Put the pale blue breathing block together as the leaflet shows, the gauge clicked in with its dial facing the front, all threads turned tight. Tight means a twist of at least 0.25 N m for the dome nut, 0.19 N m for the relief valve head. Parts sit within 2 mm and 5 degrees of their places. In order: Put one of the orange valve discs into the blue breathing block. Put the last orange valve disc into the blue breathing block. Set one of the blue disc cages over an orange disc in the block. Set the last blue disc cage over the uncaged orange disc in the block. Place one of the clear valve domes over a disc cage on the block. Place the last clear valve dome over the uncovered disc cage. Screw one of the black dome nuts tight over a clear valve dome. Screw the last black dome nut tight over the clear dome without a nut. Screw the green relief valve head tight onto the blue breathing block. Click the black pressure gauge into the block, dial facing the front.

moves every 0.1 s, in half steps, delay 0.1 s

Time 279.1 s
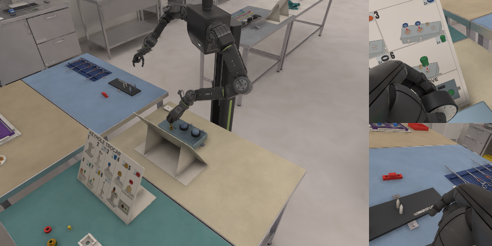C540 R415734692496588454400500508033t513508604i513570605m505537562r492534555l482533550e478663767 L480755559464589528562500578017t513477604i520448605m505448605r492464547l482465543e581693551

L502498500
hold
Lt502481494i499510497m500508497
L502504500500506500500
L504508498500510500500
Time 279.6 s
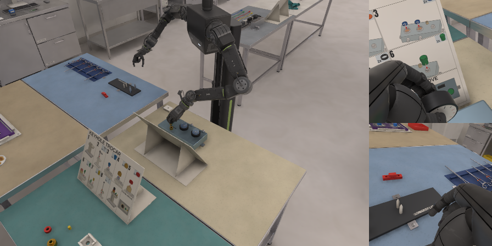C540 R415734692496588454400500508033t513508604i513570605m505537562r492534555l482533550e478663767 L480755559464589528562500578017t513477604i520448605m505448605r492464547l482465543e581693551

L504514498t502482495
L502520500t502484495i498509497m499508497
L502522502m499507497
L502520502t502485496i498508497
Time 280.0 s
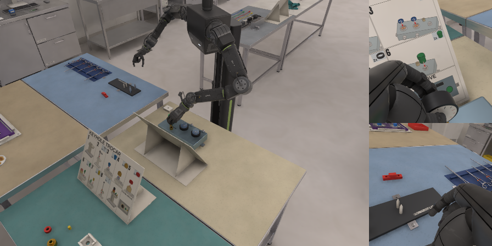C540 R415734692496588454400500508033t513508604i513570605m505537562r492534555l482533550e478662767 L480758559465589530566500575017t513477604i520448605m506447605r492464547l482465543e580693550

L502512500
L502506500t502484495i499509497
Lt502482494i499510497m500508497
Lt502481494
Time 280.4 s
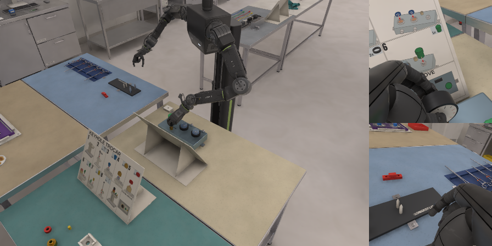C540 R415734692496588454400500508033t513508604i513570605m505537562r492534555l482533550e478662767 L480761559466589530566500575017t513478604i520448605m505448605r492464547l482465543e580694552

Lt502480493i498511496m499509496
Lt502481494
L502504500i498510496
L502508500
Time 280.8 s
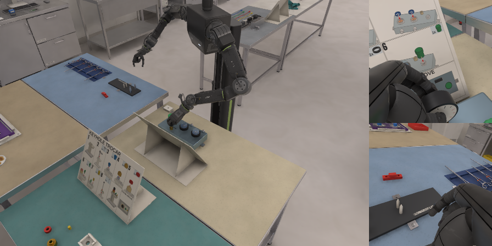C540 R415734692496588454400500508033t513508604i513570605m505537562r492534555l482533550e478663767 L480761559466589530566500575017t513477604i520448605m505448605r492464547l482465543e580694552

L502512500
L502514500
L502516500t502479493i499511497
L502520500t501477492i498512496m500509496
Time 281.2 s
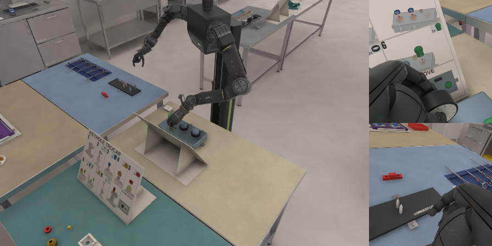C540 R415734692496588453400500508033t513508604i513570605m505537562r492534555l482533550e478663767 L480762559465589530566501575017t514477604i520448605m505448605r492464547l482465543e580695552

Lt501475491i498513495m500510496
Lm500511496
hold
Lt501475490m499511495
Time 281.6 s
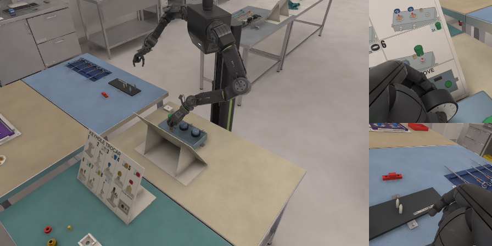C540 R416734692496588453400500508033t513508604i513570605m505537562r492534555l482533550e478663767 L480763559465589530566501575016t515477604i520448605m506448604r492464547l482465543e580695553

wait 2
L502508500t501473490
L502502500t501472489i497514495m499512495
L502496500
L502492500i498514495
L502492500t502473490
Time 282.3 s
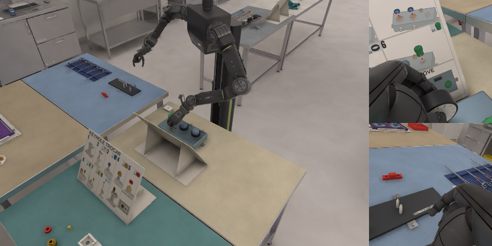C540 R415734692496588453400500508033t513508604i513570605m505537562r492534555l482533550e478663767 L480762559465589530566500575016t514477604i519448605m504448604r492464547l482465543e580695552

Lt503475491i499513496m500511495
Lt503477492i499512496m500510495
Lt502480493i499510496m501509496
Lt502483495i499509497m501507497
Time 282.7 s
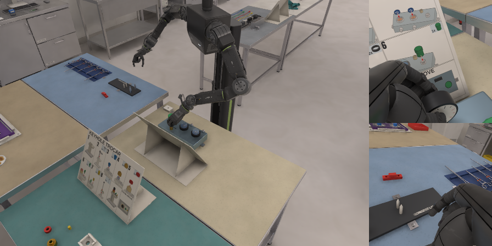C540 R415734692496588454400500508033t513508604i513570605m505537562r492534555l482533550e478662767 L480762559466589530566500576017t513477604i520448605m505448605r492464547l482465543e580695552

Lt502485496i498507498m500506498
Lt501486497
Lt501490497i499505498m500504498
Lt500496499i501502499m500502499
Lt500501500i501500500m501500500
Lt500501500i500499500m500499500
Lt501501500i500498500m500498500
Lt501502500i500497500m500497500
